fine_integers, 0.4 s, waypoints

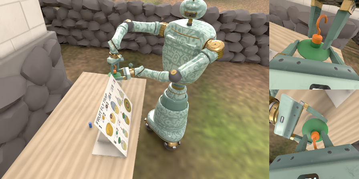R 578 -202 994, 1 -1 -100, 96 29 0, 47. L 583 -202 958, 89 -45 -10, -45 -89 2, 98. Base. Camera 1105 699 1631, -50 -61 -62, -80 60 5
57834,-20229,99390,18577,25167,-87,4716,58338,-20181,95766,20679,-4688,18575,9774,0,0,0

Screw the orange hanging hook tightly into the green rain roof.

57825,-20211,99352,5201,30914,-145,4716,58321,-20184,95770,20765,-4820,18507,9400,-20,-11,1
